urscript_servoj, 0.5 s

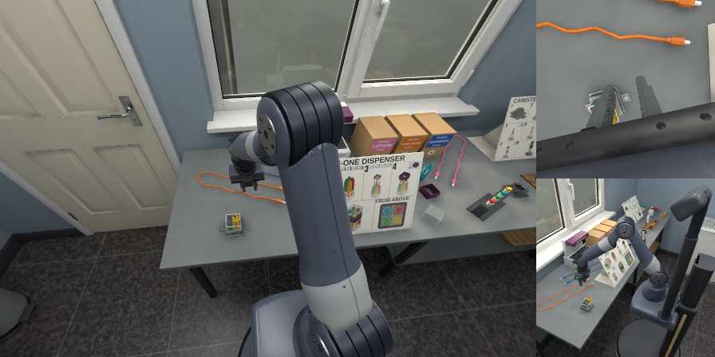R joints -21 42 86 -7 46 25, 527 162 148, 14 -4 -99, 1 -100 4, 31. Torso joints 531. Base. Head -6 49. Camera 19 146 774, 66 -7 -75, -10 -99 0
servoj([-0.3704, 0.7274, 1.4972, -0.1154, 0.8057, 0.4290])
rq_move(184)
set_torso([0.531])
set_base([0.000, 0.000, 0.0000])
set_head([-0.1007, 0.8504])

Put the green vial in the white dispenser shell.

servoj([-0.1980, 0.9043, 1.1855, -0.2907, 0.8693, 0.8736])
set_base([0.000, 0.000, -0.0002])
set_head([-0.1018, 0.8500])
